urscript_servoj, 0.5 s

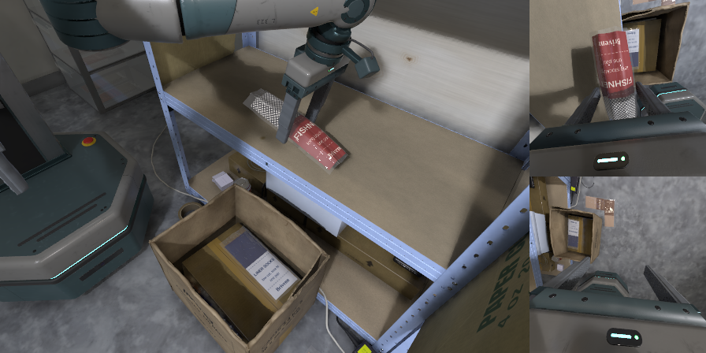R joints 103 20 -88 82 101 -97 63, 656 -71 780, 0 0 -100, 0 -100 0, 128. L joints 83 -13 87 70 88 97 121, 653 436 587, -20 -3 -98, -1 -100 3, 84. Torso joints 384. Camera 946 17 979, -46 50 -73, 74 68 0
servoj([1.7940, 0.3468, -1.5423, 1.4378, 1.7626, -1.6997, 1.1066]) # right
rq_move(0) # right
servoj([1.4553, -0.2222, 1.5190, 1.2278, 1.5332, 1.6876, 2.1172]) # left
rq_move(88) # left
set_torso([0.384])

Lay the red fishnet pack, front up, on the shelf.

servoj([1.4080, -0.0515, 1.5624, 1.3181, 1.6720, 1.5460, 1.8684]) # left
rq_move(90) # left
